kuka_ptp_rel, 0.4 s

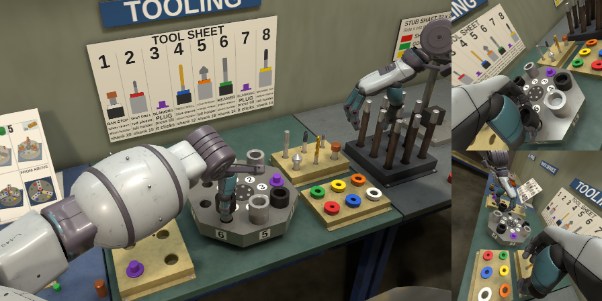R joints 106 68 -74 101 103 -61 -29, 722 -334 244, 1 0 -100, 55 84 1, 45, tips 22 25 153, 34 91 155, 9 91 154. L joints 103 47 -86 114 51 -61 49, 719 79 129, 0 1 -100, -90 43 0, 42, tips 22 -27 153, 34 -88 155, 10 -90 154. Torso joints 426. Base. Camera 64 318 766, 77 -29 -57, -37 -93 -4

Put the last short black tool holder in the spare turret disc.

R: GRIP(45.7)
L: PTP_REL {A1 -2.79, A2 -0.14, A3 -0.37, A4 -0.90, A5 -3.17, A6 2.02, A7 0.57}
L: GRIP(26.7)
